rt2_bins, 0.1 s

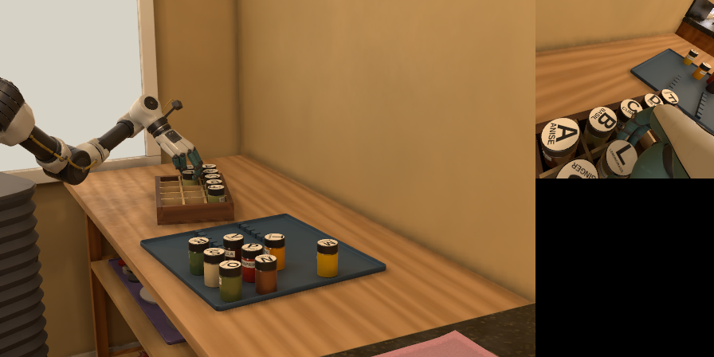R 638 -195 84, 26 -2 -97, -7 -100 0, 42, tips 16 18 124, 24 74 125, 6 75 125, -10 43 56, -22 42 51. Base. Camera -884 -1664 637, 76 59 -26, 61 -79 -1

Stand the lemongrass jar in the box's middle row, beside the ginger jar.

0 128 128 137 128 128 128 108 128 124 128 127 133 128 128 132 128 128 128 130 128 127 129 128 128 128
